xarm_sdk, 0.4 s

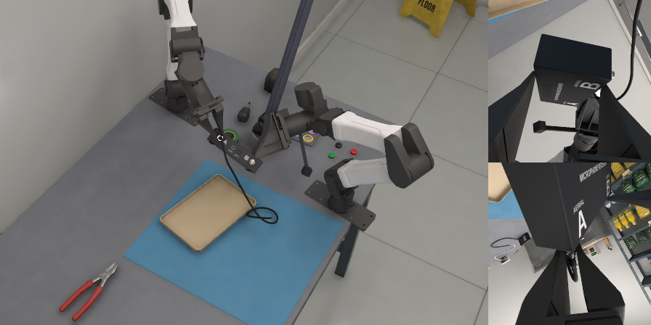R 254 20 221, 17 77 -61, -86 42 29, 14. L 181 91 148, 81 -54 -20, 50 48 72, 74. Camera 1170 733 1395, -56 -38 -74, -62 79 6
right.set_servo_cartesian([253.5, 20.3, 221.1, 154.9, 47.5, -135.0])
right.set_gripper_position(158)
left.set_servo_cartesian([180.8, 91.1, 147.6, 105.9, 41.7, 67.0])
left.set_gripper_position(843)

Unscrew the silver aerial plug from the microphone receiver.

right.set_servo_cartesian([254.1, 20.2, 218.1, 118.0, 49.3, -136.5])
right.set_gripper_position(121)
left.set_servo_cartesian([181.0, 92.5, 145.9, 106.2, 40.7, 67.1])
left.set_gripper_position(787)
